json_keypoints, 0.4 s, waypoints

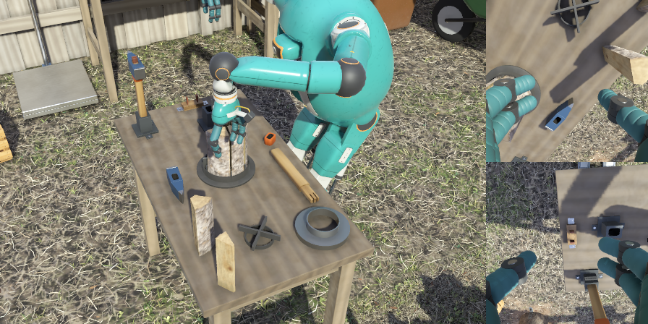R 326 -259 1076, 0 1 -100, 0 100 1, 63, tips 0 -40 146, 12 39 146, -12 39 146. L 525 378 1000, -1 1 -100, 86 52 0, 63, tips 0 40 145, 12 -40 147, -12 -39 147. Base. Camera 944 1445 1879, -31 -71 -63, -91 40 -1
{"right": {"points": [325.7, -260.3, 1195.9, 326.2, -300.7, 1075.6, 326.2, -218.2, 1076.2], "thumb": [0.0, -40.2, 145.6], "index": [11.5, 39.4, 146.4], "middle": [-11.5, 39.4, 146.4]}, "left": {"points": [525.7, 377.0, 1119.7, 560.3, 399.3, 999.7, 489.4, 356.6, 999.8], "thumb": [0.0, 40.4, 144.9], "index": [11.5, -39.6, 146.7], "middle": [-11.5, -39.2, 146.6]}, "base": [0.0, 0.0, 0.000]}

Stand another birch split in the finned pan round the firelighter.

{"right": {"points": [326.4, -259.3, 1195.7, 326.6, -300.8, 1075.7, 326.7, -217.9, 1075.7], "thumb": [0.0, -41.0, 145.5], "index": [11.5, 39.8, 146.5], "middle": [-11.5, 39.8, 146.5]}, "left": {"points": [558.0, 449.9, 1119.7, 568.0, 491.2, 1000.1, 546.4, 411.1, 999.4], "thumb": [0.0, 41.2, 144.9], "index": [11.5, -39.9, 146.7], "middle": [-11.5, -40.1, 146.6]}, "base": [0.5, -0.5, -0.001]}
